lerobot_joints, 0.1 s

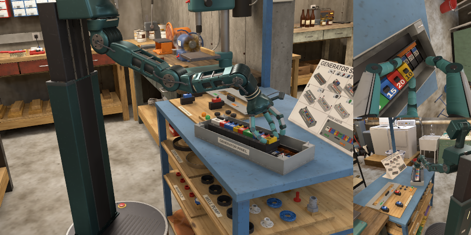R joints 7 60 44 24 -78 75, 770 -85 86, 48 -33 -81, -13 -94 31, 59, tips 0 -35 155, 37 21 153, -31 18 154. Torso joints 578. Base. Camera 888 -1246 576, -36 87 -34, 93 36 -6
{"j1.pos": 7.4, "j2.pos": 59.5, "j3.pos": 43.7, "j4.pos": 24.3, "j5.pos": -78.4, "j6.pos": 74.8, "grip.pos": 40, "thumb_x.pos": 0.0, "thumb_y.pos": -35.2, "thumb_z.pos": 154.7, "index_x.pos": 36.9, "index_y.pos": 21.3, "index_z.pos": 152.7, "middle_x.pos": -30.8, "middle_y.pos": 17.8, "middle_z.pos": 154.2, "t1.pos": 577.8, "forward.pos": 0.0, "left.pos": 0.0, "turn_left.pos": 0.0}

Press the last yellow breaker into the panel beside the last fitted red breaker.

{"j1.pos": 7.2, "j2.pos": 59.7, "j3.pos": 48.9, "j4.pos": 23.8, "j5.pos": -83.2, "j6.pos": 77.2, "grip.pos": 49, "thumb_x.pos": 0.0, "thumb_y.pos": -44.2, "thumb_z.pos": 152.7, "index_x.pos": 41.9, "index_y.pos": 24.3, "index_z.pos": 152.7, "middle_x.pos": -34.8, "middle_y.pos": 20.8, "middle_z.pos": 153.2, "t1.pos": 577.7, "forward.pos": 0.0, "left.pos": 0.0, "turn_left.pos": 0.0}
